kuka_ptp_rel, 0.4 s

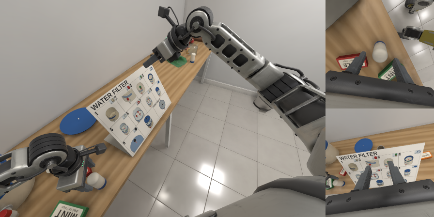R joints 65 40 -47 100 -104 69 -2, 557 -105 365, 49 58 -65, 77 -64 0, 43. L joints 42 53 -69 128 -123 91 -22, 304 187 105, 0 0 -100, -100 2 0, 67. Torso joints 484. Base. Camera 116 -23 577, 66 -20 -73, -29 -96 0

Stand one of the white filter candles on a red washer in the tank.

L: PTP_REL {A1 -2.85, A2 -1.08, A3 -2.42, A4 -4.03, A5 -4.23, A6 -4.18, A7 -1.80}
